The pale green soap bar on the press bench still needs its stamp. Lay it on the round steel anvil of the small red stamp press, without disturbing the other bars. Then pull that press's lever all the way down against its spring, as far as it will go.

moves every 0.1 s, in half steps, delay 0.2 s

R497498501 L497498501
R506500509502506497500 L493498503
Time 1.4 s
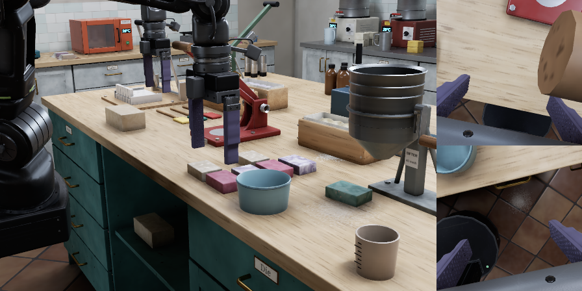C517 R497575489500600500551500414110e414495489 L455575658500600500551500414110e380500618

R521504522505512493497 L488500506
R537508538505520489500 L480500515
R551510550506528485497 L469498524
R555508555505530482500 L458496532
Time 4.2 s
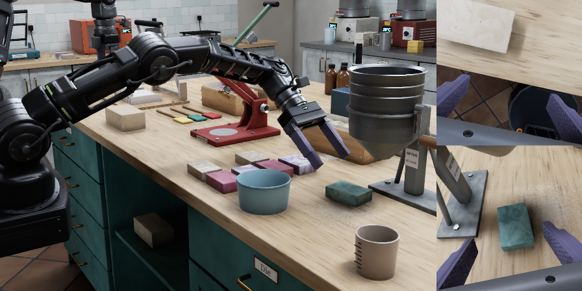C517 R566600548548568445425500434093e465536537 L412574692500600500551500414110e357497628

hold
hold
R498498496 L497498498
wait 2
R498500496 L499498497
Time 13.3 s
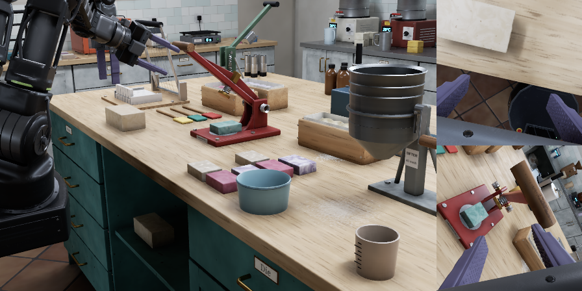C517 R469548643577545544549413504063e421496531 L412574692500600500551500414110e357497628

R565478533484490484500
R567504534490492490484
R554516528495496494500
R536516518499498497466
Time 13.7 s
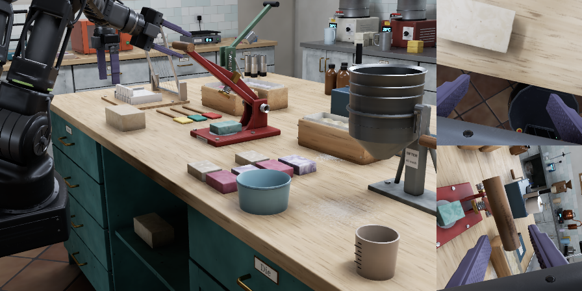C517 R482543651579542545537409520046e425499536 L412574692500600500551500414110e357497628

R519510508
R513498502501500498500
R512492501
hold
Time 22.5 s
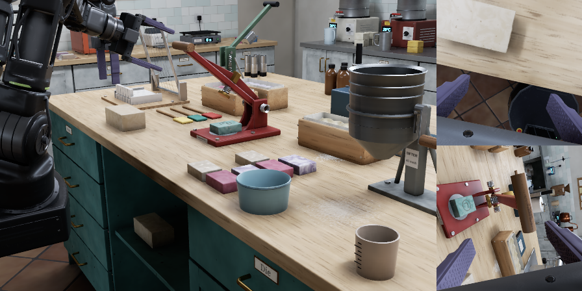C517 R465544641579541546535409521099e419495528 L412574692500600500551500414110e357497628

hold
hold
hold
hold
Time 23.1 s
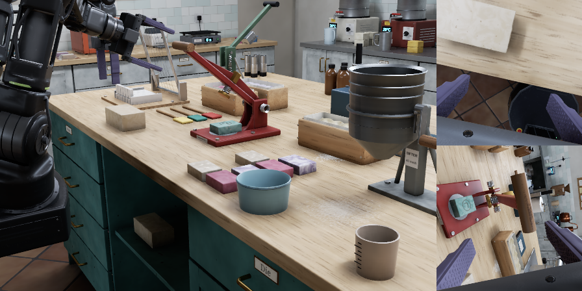C517 R465544641579541546535409521099e419495528 L412574692500600500551500414110e357497628

done
